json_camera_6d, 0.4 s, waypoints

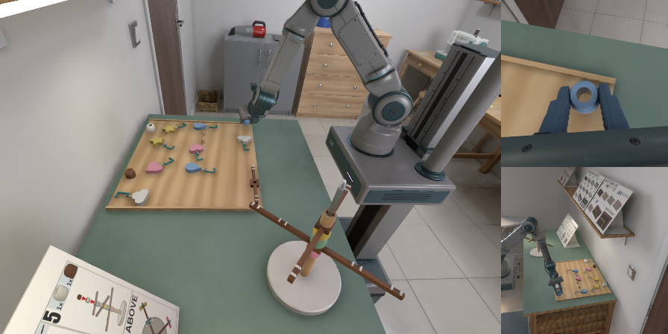R -19 -209 1101, -30 16 94, 93 -17 33, 30. Base. Camera 597, 8 -76 -64
{"arm": {"position": [-0.019, -0.209, 1.101], "rotation": [-0.215, -0.972, 0.097, 0.928, -0.172, 0.330], "gripper": 0.030}, "base": [0.000, 0.000, 0.000]}

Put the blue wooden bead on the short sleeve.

{"arm": {"position": [0.005, -0.213, 0.997], "rotation": [-0.381, -0.918, 0.108, 0.851, -0.302, 0.430], "gripper": 0.000}, "base": [0.000, 0.000, 0.000]}
